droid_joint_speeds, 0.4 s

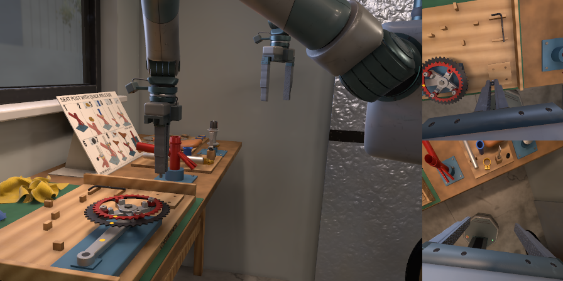R joints 111 32 -91 113 -69 92 -99, 509 -113 1088, 0 0 -100, 0 -100 0, 128. L joints -41 133 18 118 108 -49 76, 509 389 921, 1 0 -100, 53 -85 0, 10. Torso joints 670. Camera -173 958 1158, 66 -73 -18, -73 -68 4

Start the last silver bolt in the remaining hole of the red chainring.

[0.00, 0.00, 0.00, 0.00, 0.00, 0.00, 0.00, 0.00, 0.25, -0.04, -0.45, -0.12, 0.21, 0.12, 1.48, 1.00, 0.000]
